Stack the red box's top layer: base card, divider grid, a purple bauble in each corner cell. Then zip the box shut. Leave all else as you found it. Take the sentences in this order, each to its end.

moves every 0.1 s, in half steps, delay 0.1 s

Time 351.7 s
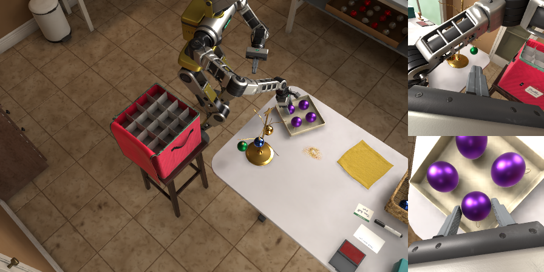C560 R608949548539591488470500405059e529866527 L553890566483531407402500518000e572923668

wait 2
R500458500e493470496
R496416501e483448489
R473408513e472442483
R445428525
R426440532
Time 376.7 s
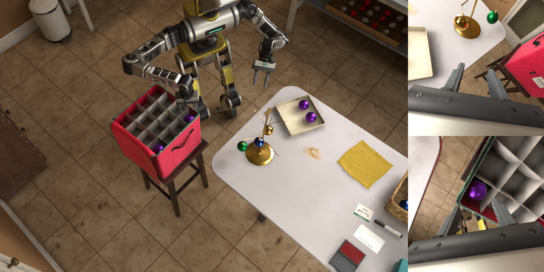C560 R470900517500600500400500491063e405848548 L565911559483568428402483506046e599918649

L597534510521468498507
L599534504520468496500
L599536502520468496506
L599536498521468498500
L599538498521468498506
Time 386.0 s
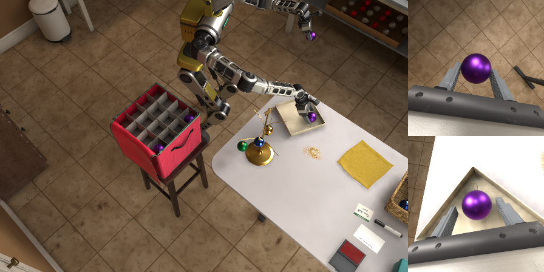C560 R635949535547587483466500406078e542876540 L650936672540592495486500401058e576910719

hold
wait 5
R498500499
hold
hold
hold
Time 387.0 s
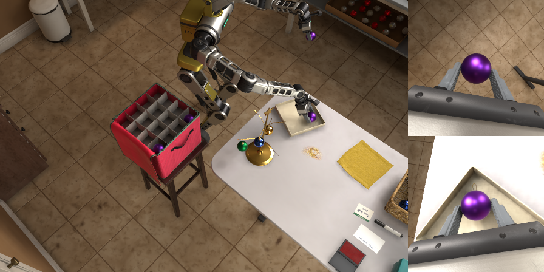C560 R635949535547587483466500406059e542876540 L650936672540592495486500401058e576910719

R498454499500498500500
R494410498499494502500
R480398498498482508500e479432467
R465420500496472513500e472446467
R459436496495466515500e469458470
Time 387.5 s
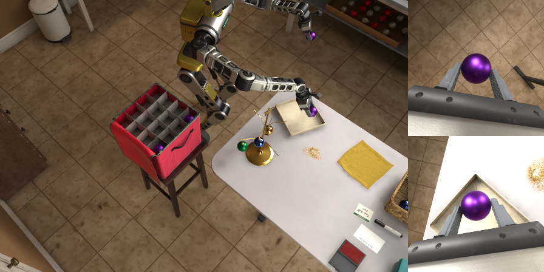C560 R632933535545588486475498403059e539867536 L650936673540592494486500401058e576910719

R459444496495464515500e472466475
R457450496497464518500e473476477
R457446498497464518500e476472482
R455452497497464518500e477476485
R457452498495466517500
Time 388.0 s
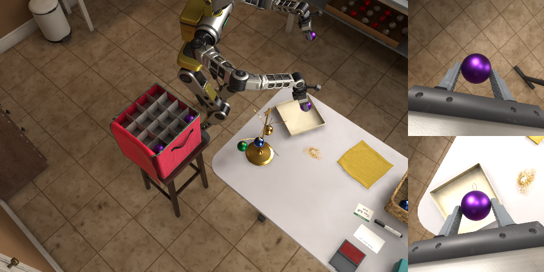C560 R621919534535594496508492401059e532857529 L650936673540592495486500401058e576910719

R457448496495466515500
R457450496497466516500
R457450496497464518500
R457450496495464517500
R456450493495466517500
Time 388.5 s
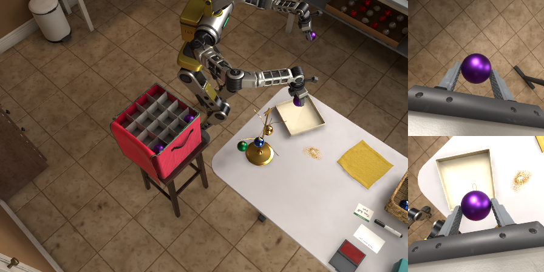C560 R610905533521598501540492409059e526852526 L650936672540592495486500401058e576910719

R456450493497466516500
R457448496497466516500
R457448496495466517500
R458448494495464517500
R460452494495466515500
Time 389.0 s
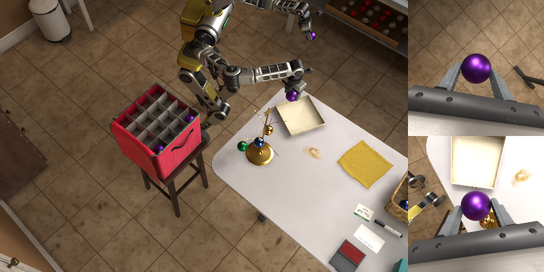C560 R598891531506600501568497426059e523846525 L650936672540592495486500401058e576910719

R474472496497480510500
R490490497
hold
hold
hold
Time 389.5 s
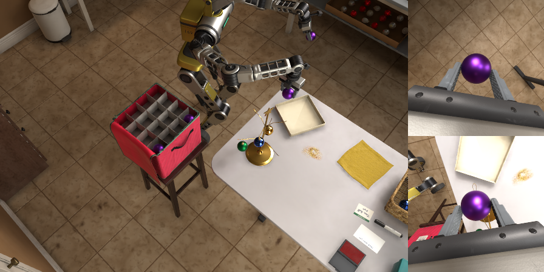C560 R593886530500600500576500435059e522843526 L650936672540592495486500401058e576910719

B495500501
B487500504
R498498501500500500500 B477500508
B468500511
B459499514
B451499517
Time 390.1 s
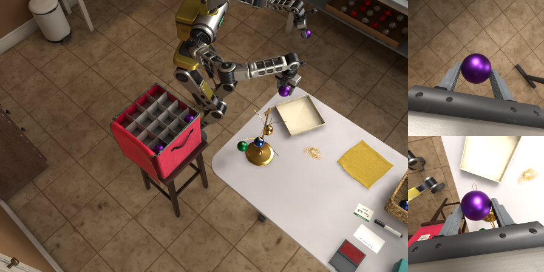C560 R588886536500600500578500437059e517843529 L641936679540592495488500401058e566910723

B445499519
B439499521
R501500502 L499500502 B435499523
B432498524
B430498524
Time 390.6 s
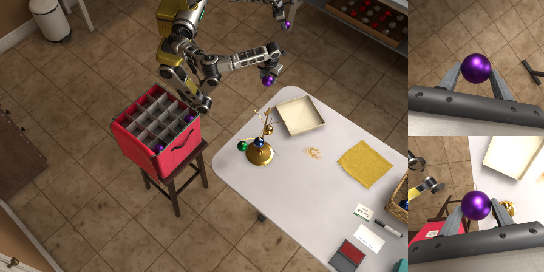C560 R567886553500600500582500443059e496843541 L610936699540592498495500400058e532910738

B429498524
B430499524
B432499524
B435499523
B440499521
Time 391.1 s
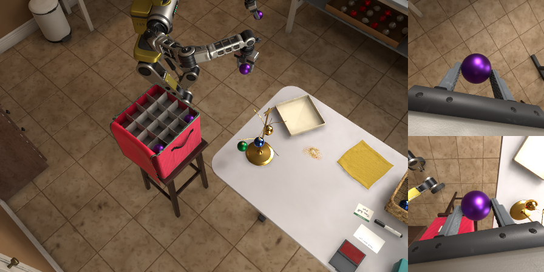C560 R539886572500600500587500450059e470843554 L569936721540592502504500400058e487910753

B446499519
R501500498 L502500499 B453499516
B460499514
B468499511
L501502498 B477500508
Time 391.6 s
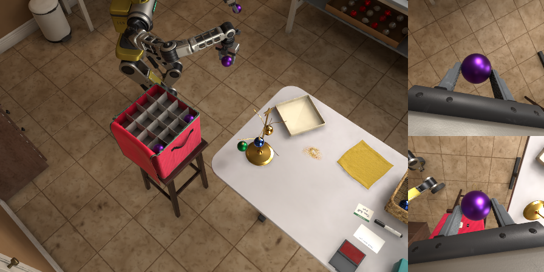C560 R517886584500600500590500456059e450843561 L537935735540592504511500401058e454910762

B487500504
B496500500
B501500493
B502500484
B502500474
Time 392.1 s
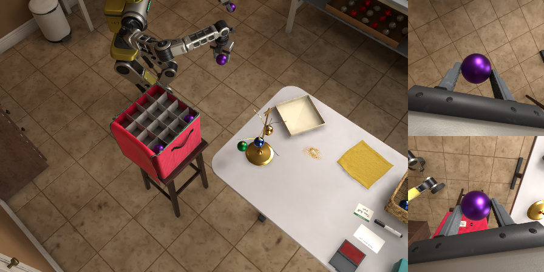C560 R512886585500600500590500457059e444843562 L530936737540592505512500401058e447910763

R499500498 B502500465
L501500498 B503500456
R499502498 B504500448
L501500498 B504500441
B505500434
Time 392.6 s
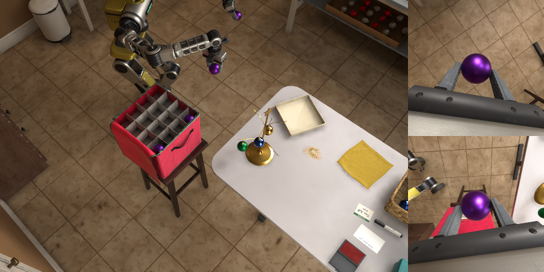C560 R501886568500600500583500445059e431843555 L540936716540592499498500400058e461910753

R498498499 L501498498 B505500428
B506499424
B506499421
B507499418
R500500500 B506500417
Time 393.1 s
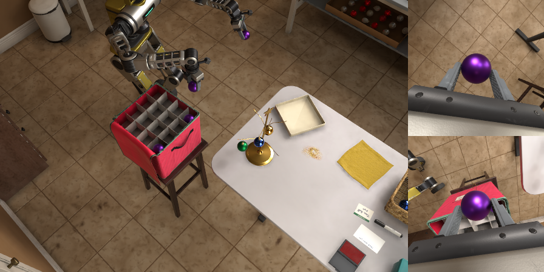C560 R473886540500600500566500425059e402843546 L550935672538592489472500404058e484910729

B506500417
B506500418
B507499420
B506499424
B506500428
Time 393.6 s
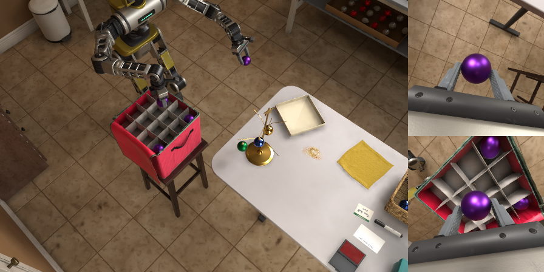C560 R434886519500600500540500408059e368843546 L547936621533592478444500417058e501910695

B505500434
B505500440
B504500447
R502500501 L499500502 B503500455
B502500464
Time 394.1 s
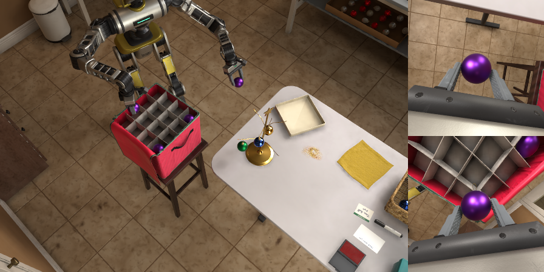C560 R400886511500600500517500402059e342843553 L535936584527592471426500433058e507910667

L501500502 B502500474
B502500483
R502500499 L503500503
hold
hold
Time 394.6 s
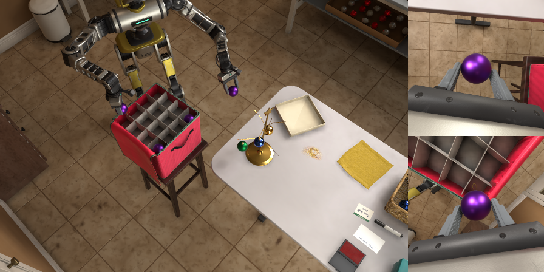C560 R388886510500600500509500400059e334843557 L528936571524592468420500439058e508910656

hold
R500500500 L499500498
hold
hold
hold
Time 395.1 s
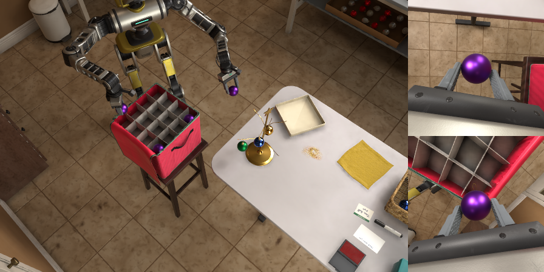C560 R389886510500600500509500400059e334843557 L528936572524592468421500439058e508910657

R498538501
R496572501
R496560501
hold
hold
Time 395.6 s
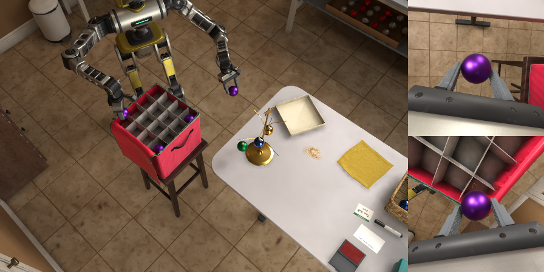C560 R388896510500600500509500400059e332847556 L528936572524592468421500439058e508910657

hold
R496532499
R494562500
R494568500
R496552499
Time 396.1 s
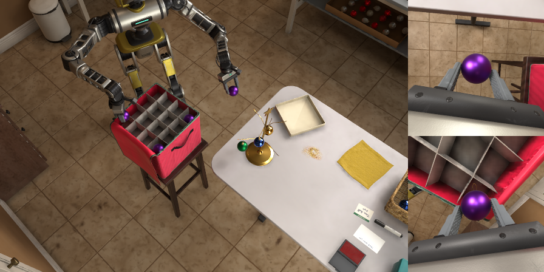C560 R387905511500600500509500400059e331850556 L528936572524592468421500439058e508910657

R498538499
R498530499
R497518497
R495510494
R497508495
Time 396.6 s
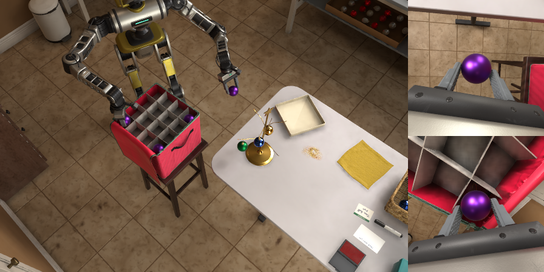C560 R387913510500600500509500400059e330854555 L528936572524592468421500439058e508910657

R498514499
R500520500
R500520500500502500504
R498514499
hold
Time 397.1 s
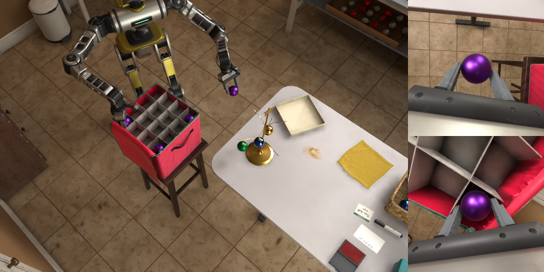C560 R387916510500600499509499400062e330855555 L528936572524592468421500439058e508910657

hold
hold
hold
R498500499502500501493 L460484488504506501500e503490484
R500490500 L419466476508512502500e510472465
R500466500 L402456473510514503500e517456457
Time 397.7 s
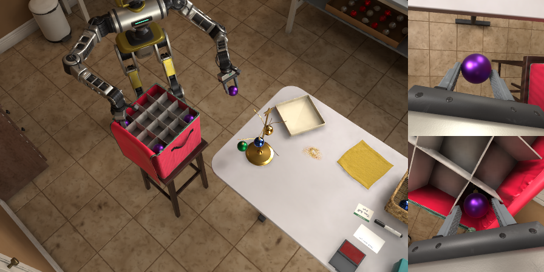C560 R387916510500600499509499400055e330856555 L525935571523592469420500441058e508909656

R502440501 L404456480511514505500e510456451
R501428502 L405456482511514505500e505456447
R501432502 L403454482511516505500e504450445
R500458500 L404452486511516505500e502442444
L403450488511516505500e498436443
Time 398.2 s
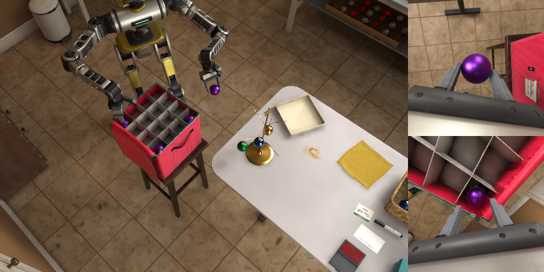C560 R387902510500600500509500400055e331850556 L500923565517595475412502452058e511898643

L403452490511516505500e492434441
L402452492511516505500e486430442
L404450494511516505500e481426444
L406450495511516505500e475420445
L406450493511516505500e468418447
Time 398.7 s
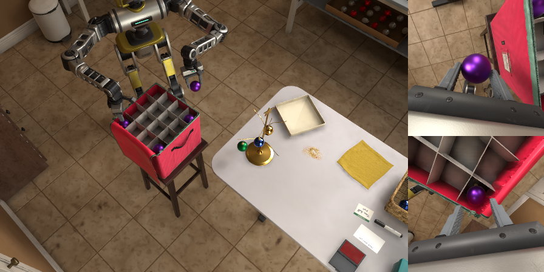C560 R387900510500600500509500400055e331849556 L474910562510598483406503465058e508879628

L407448491511514505500e459418448
Re500496500 L403450488511514505500e448416451
L402456486511516505500e439422453
L401470481512516503500e427448451
L399482476509516505500
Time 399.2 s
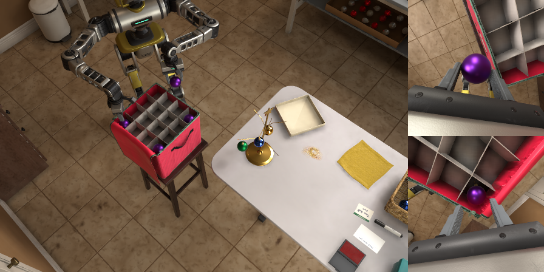C560 R387900510500600500509500400055e331849556 L448897560504600492402502479058e496858614

L397500476509516505500
L405510476509514505500
L439512486
L478504496501504502500
L500500500
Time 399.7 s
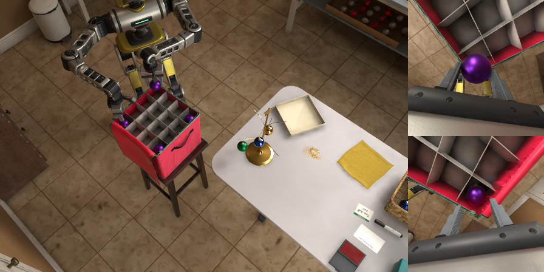C560 R386900510500600500509500400055e331849556 L425896554500600500400500491058e476855603

hold
R500500500 L500506500
L501536502
L502566507
L500570506
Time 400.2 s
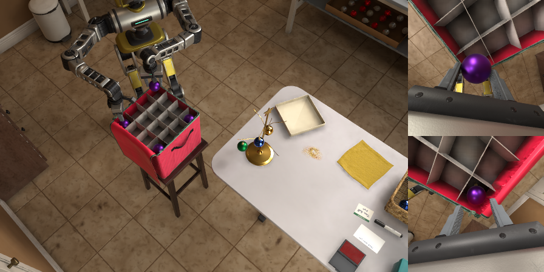C560 R387900510500600500509500400055e331849556 L424899554500600500400500492058e476857603

L499554504
L499542502
L500538500
L500536500
L500532500500500500504
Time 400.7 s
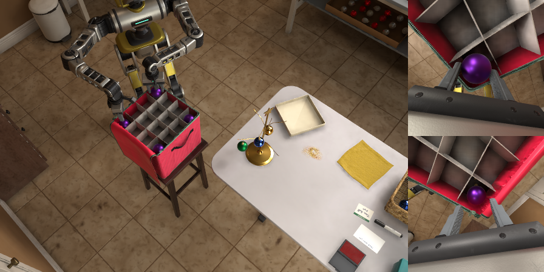C560 R387900510500600500509500400055e331849556 L424914555500600500400500492058e478864603

L500520500
hold
hold
hold
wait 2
R502496513508514494497 L500494500500500500494
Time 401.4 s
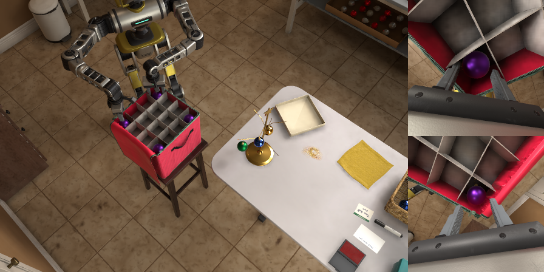C560 R387900510500600500509500400055e331849556 L424918555500600500400500492062e478867603

R503492526515526490500 L500482500
R503490532520532487500 L500454500
R505488533520532487495 L500426500
R505488533520532487500 L501410498
R505488533520532487500 L500414500
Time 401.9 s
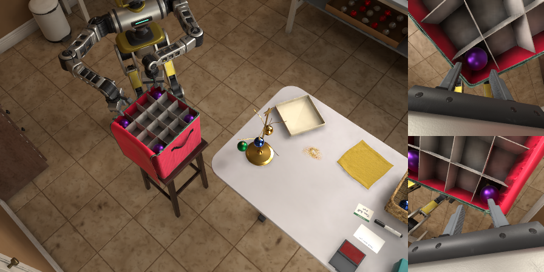C560 R388898517511598513485515402047e328850557 L424907555500600500400500492056e478862603

R505488533520532487500 L500446500
R505488531519532487495
R507488531519530487500
R508488529521530485500e469502514
R506488529521532485500
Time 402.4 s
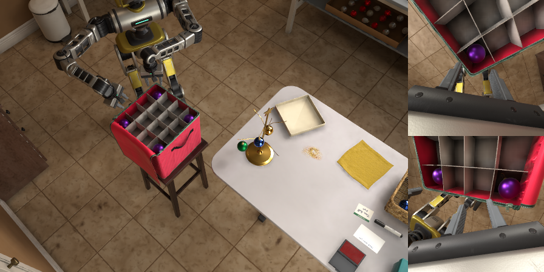C560 R389895526528593525461535415042e320852559 L425897555500600500400500492056e477856603

R506486529519532487495
R506488529520530487500
R506488529520530487500
R506488529520532487500
R506486529519532487494
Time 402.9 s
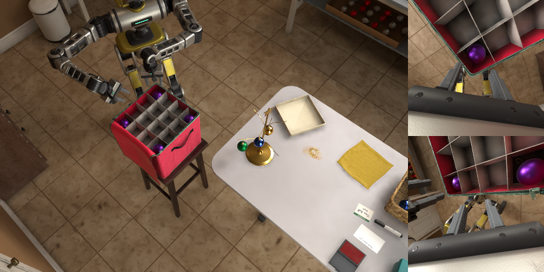C560 R391891533547583530445554437037e312854563 L425897555500600500400500492056e477856603

R507486527519532487500
R505486526520530487500
R505486526521530485500
R505486526519532485495
R505486526519532487500
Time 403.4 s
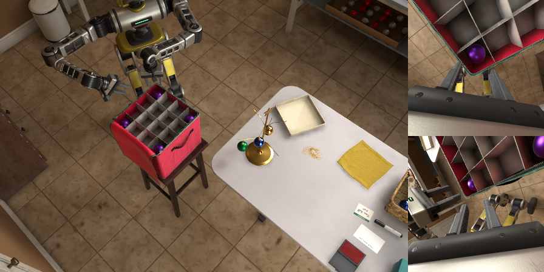C560 R392888541565571528438571466026e302857570 L425897555500600500400500492056e477856603

R505486525518528489500
R504492514512518493500
hold
R500500500 L500500500
hold
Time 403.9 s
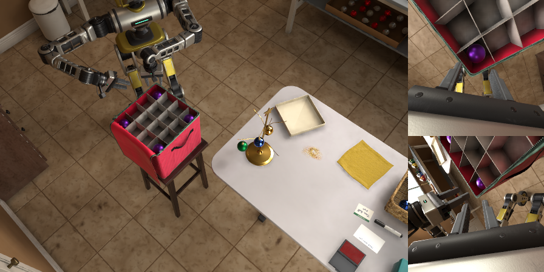C560 R393886545574563523438577484026e295859575 L425897555500600500400500492056e477856603

hold
hold
Re501518496
Re502530494
R500502500e501528496
Re502524499 Le500500500
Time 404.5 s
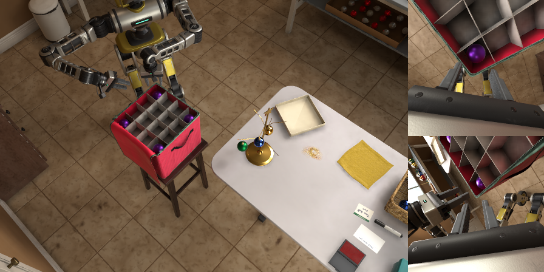C560 R393886545574563523439577484026e296862575 L425897555500600500400500492056e477856603

Re501526498
Re503528497 Le500496500
Re505534497
Re507536496
Re507532496
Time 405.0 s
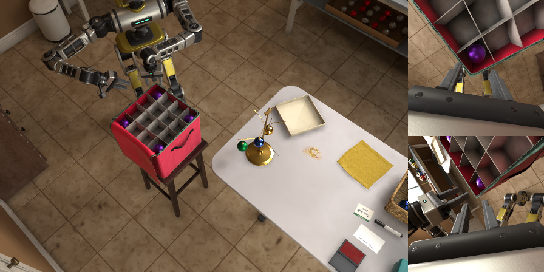C560 R393886545574563523439577484026e297869574 L425897555500600500400500492056e477855603

Re510534495
Re512538495
Re514540496
Re518544495
Re523548494
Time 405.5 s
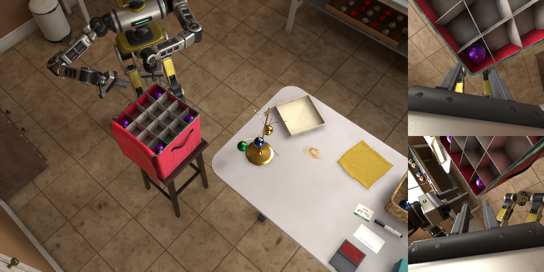C560 R393886545574563523439577484026e300879573 L425897555500600500400500492056e477855603

Re529552494
Re533552493
Re542558494
Re548558493
Re554556493
